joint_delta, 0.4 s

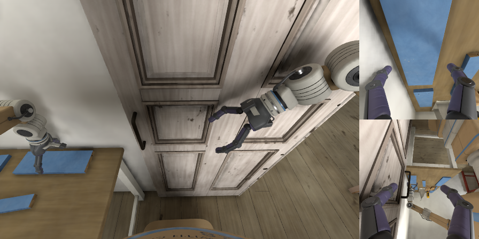R joints 69 48 -52 117 -74 15 -21, 349 -120 319, -1 71 -70, -100 -1 0, 94, tips 0 -56 146, 0 55 146. L joints 69 42 -91 38 -67 -18 86, 429 576 64, 0 34 -94, -100 1 0, 122, tips 0 70 146, 0 -69 146. Torso joints 604. Base. Camera 96 -2 671, 66 -2 -75, -4 -100 0

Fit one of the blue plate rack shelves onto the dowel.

R500500500499500500500501i500500500 L470435483354554553434500i500500500 B500500500
